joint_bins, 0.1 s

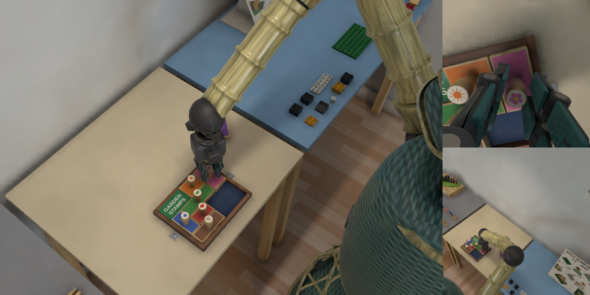R joints 142 13 42 118 -45 -48 107, 589 18 59, -1 1 -100, -68 -74 0, 27. Torso joints 433. Camera 246 649 1170, 25 -52 -81, -90 -44 0

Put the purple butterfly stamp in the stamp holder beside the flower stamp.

133 130 130 127 133 122 125 61 128
